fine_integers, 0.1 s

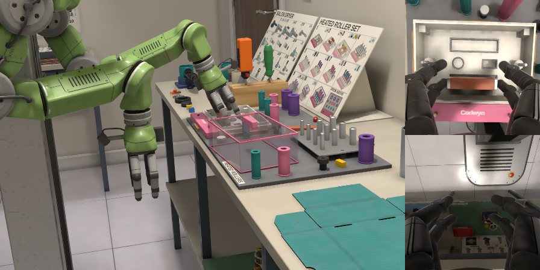R 139 -174 776, 0 0 -100, 0 100 0, 59, tips 18 -38 147, 18 37 147, -18 38 147, -18 -37 147. L 429 185 826, 38 0 -93, 1 -100 0, 83, tips 18 50 147, 18 -49 147, -18 -51 147, -18 51 147. Base. Camera 51 -1343 1245, 18 94 -29, 98 -21 -6
13869,-17404,77634,-14,31409,-8,5948,1842,-3806,14673,1842,3742,14676,-1842,3779,14660,-1842,-3741,14677,42875,18548,82604,-30794,-84,-6075,8344,1842,5007,14662,1842,-4937,14675,-1842,-5100,14664,-1842,5142,14681,0,0,0

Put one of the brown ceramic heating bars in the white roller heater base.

13890,-17403,77631,-14,31405,-9,6013,1842,-3786,14673,1842,3778,14679,-1842,3770,14667,-1842,-3778,14680,42931,18457,82499,-30793,-89,-6076,8383,1842,5034,14623,1842,-4970,14674,-1842,-4400,14664,-1842,4447,14667,-1,2,1
